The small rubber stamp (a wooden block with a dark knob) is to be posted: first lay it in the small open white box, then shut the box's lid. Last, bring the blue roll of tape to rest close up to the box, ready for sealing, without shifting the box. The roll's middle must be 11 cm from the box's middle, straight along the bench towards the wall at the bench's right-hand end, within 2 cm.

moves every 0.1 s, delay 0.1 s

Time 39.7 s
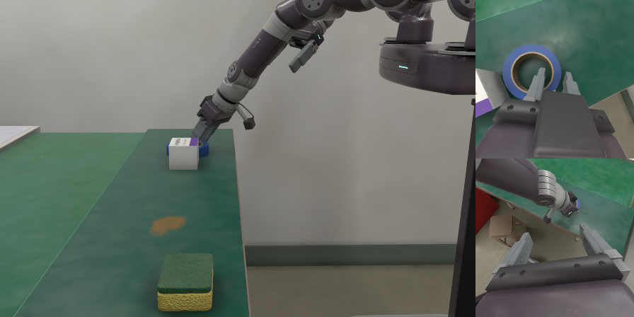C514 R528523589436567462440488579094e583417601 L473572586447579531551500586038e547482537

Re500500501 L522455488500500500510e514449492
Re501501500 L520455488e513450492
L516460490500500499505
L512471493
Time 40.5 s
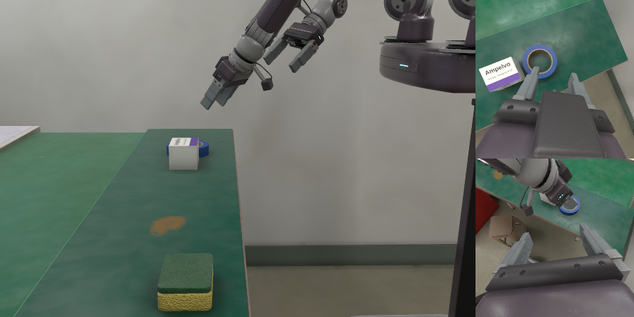C514 R528523589436567462440488579094e583417601 L483547580447579532551500586060e555453532

hold
hold
hold
hold
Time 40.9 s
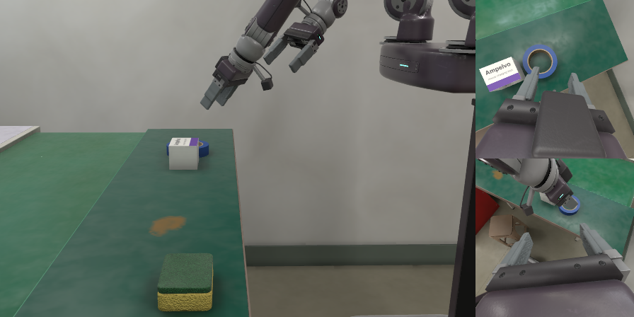C514 R528523589436567462440488579094e583417601 L483547580447579532551500586060e555453532

hold
hold
hold
hold
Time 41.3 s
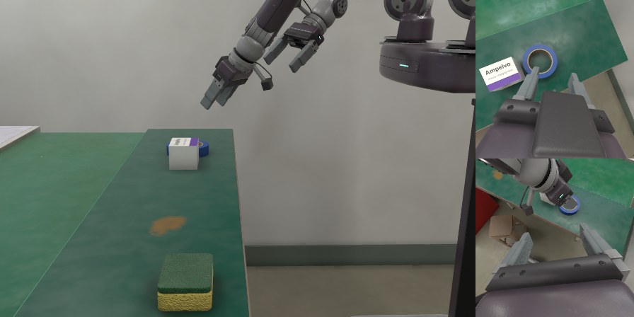C514 R528523589436567462440488579094e583417601 L483547580447579532551500586060e555453532

done
